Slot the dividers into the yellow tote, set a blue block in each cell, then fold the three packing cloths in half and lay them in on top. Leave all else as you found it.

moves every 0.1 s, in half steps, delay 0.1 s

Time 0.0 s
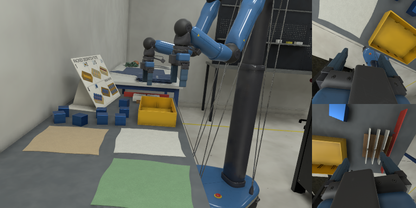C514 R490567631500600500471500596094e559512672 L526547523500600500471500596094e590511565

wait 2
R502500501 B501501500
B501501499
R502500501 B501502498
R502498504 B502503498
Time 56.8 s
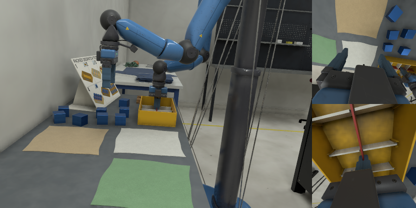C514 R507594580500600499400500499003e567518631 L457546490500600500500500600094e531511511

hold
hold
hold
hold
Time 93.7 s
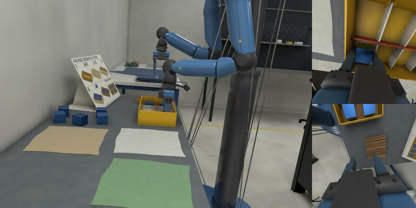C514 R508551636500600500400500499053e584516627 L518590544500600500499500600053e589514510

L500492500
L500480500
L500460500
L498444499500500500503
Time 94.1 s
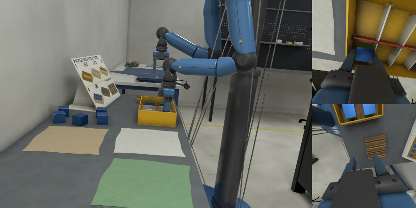C514 R508551636500600500400500499053e584516627 L518585544500600500499500600053e589514510

L483442496
L466452493498498499505
L442474488498494499500
L422492482500494500503
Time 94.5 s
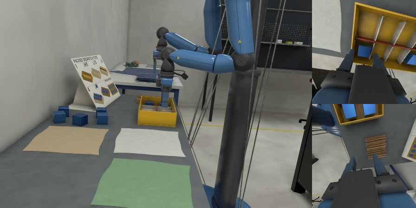C514 R509551636500600500400500499053e584516627 L508575542500600500496500600061e585516514

L415498479500494500500
L416500480500494500503
L415500482500494500500
L415500482500494500500
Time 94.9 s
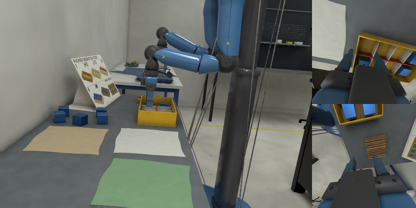C514 R508551636500600500400500499053e584516627 L492575538500600500493500600064e570518520

L415498482499492502500
L417498483499492502503
L416500484500494500500
L414500486500494500500
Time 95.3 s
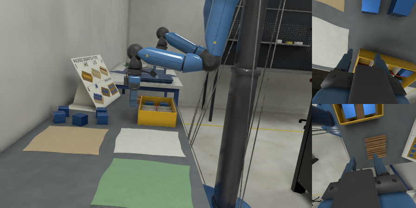C514 R508551636500600500400500499053e584516627 L471575534501600500487500599067e552517523

L414498486499494502500
L414498486499494502503
L416500487500494500500
L419504487500492500500
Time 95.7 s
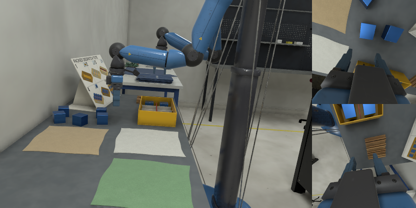C514 R508551636500600500400500499053e584516627 L452576531501600500482500598070e533513524

L439522489
L463544493499498502500
L482558497
L496558499
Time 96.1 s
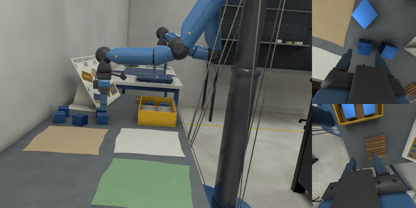C514 R508551636500600500400500499053e584516627 L444584530501600500480501598070e522507524

L503544500
L503526500
L500512500
L500504500
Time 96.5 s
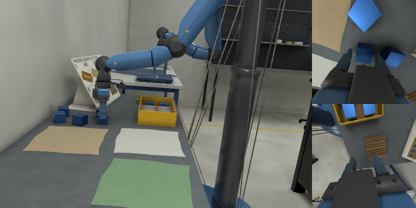C514 R508551636500600500400500499053e584516627 L445591530500600500480500598070e520506525

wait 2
L502500501500500500460
L502500501500500500460
L500498500500500500460
hold
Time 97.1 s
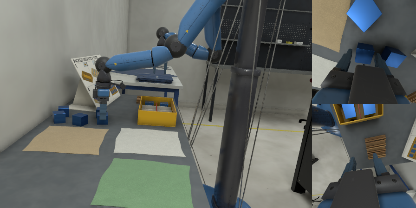C514 R508551636500600500400500499053e584516627 L445591530500600500480500598059e520506525

L500500500500498500460
L500500500500500500460
L501500498500500500490
L501500498500500500490
L500500500500500500490
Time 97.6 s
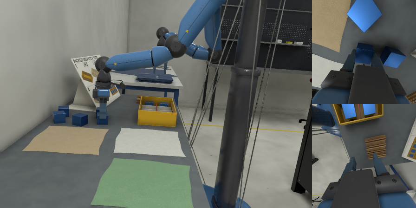C514 R508551636500600500400500499053e584516627 L445591530500600499480501598048e520506525

hold
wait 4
L501492498
L501480498
L500458500
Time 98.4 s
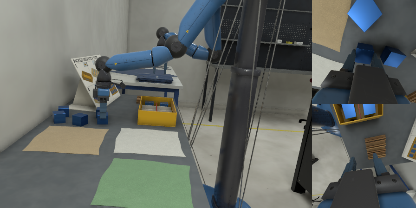C514 R508551636500600500400500499053e584516627 L445589529500600499480501598048e521507525

L499440502
L499424502
L504420501
L515430503500502500500
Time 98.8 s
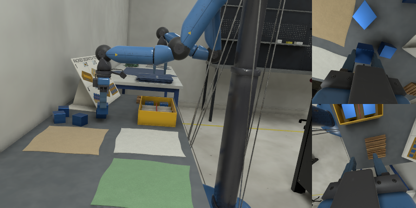C514 R508551636500600500400500499053e584516627 L445572530500600499480501598048e525509524

L530446509
L556470515501506498500
L572490519500508500500
L580500522500508500500
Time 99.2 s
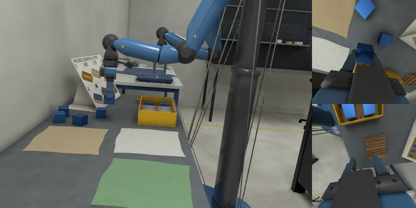C514 R508551636500600500400500499053e584516627 L458567533500600499484500599048e536513525

L581498523500510500500
L581498523500510500500
L580500522501508498500
L580500522501508498500
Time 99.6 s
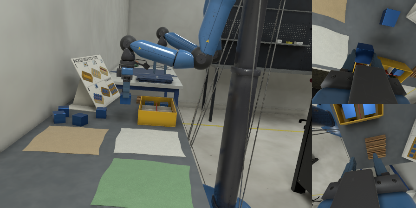C514 R508551636500600500400500499053e584516627 L474567538500600500490500600048e552517524

L580500522500510500500
L583500522500510500500
L578502521501508498500
L557512516501506498500
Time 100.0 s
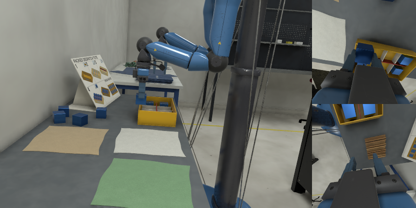C514 R508551636500600500400500499053e584516627 L493568543500600500498500600048e568518521

L536524511
L517526504
L503520502
L500510500
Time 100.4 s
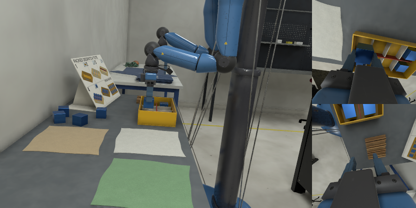C514 R508551636500600500400500499053e584516627 L496573544500600500498500600048e572518519

L500502500
hold
hold
hold
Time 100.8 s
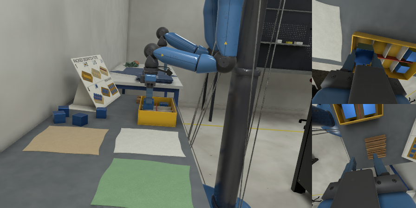C514 R508551636500600500400500499053e584516627 L496573544500600500499500600048e572518519

L500502500
L500504500502502501500
L500506500
L502508501
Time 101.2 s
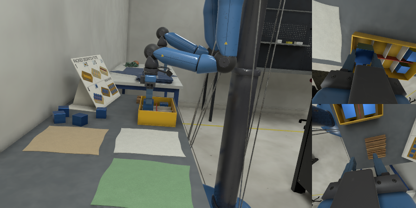C514 R508551636500600500400500499053e584516627 L496574544500600501499499600048e572518519

L502510501
L500510500
L500508500
L500508500
